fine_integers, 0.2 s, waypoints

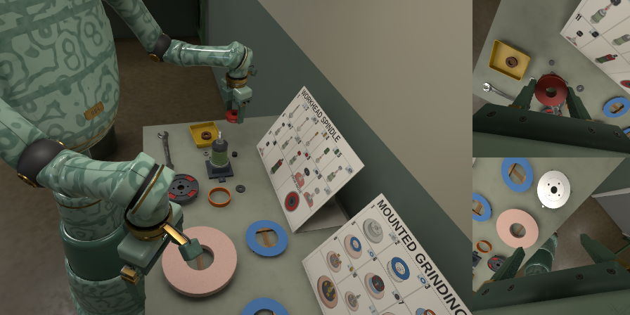R 468 -238 279, 0 0 -100, 0 -100 0, 110. L 358 378 196, 0 2 -100, 86 -52 -1, 57. Base. Camera 684 -469 811, -25 70 -67, 92 39 6
46845,-23822,27855,31411,-2,-15,11000,35833,37817,19594,-27225,-15389,-120,5736,0,0,0

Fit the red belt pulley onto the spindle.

46862,-23854,27841,31418,-1,-3,11000,35075,32856,20449,-27226,-15401,17,4739,-1,0,1
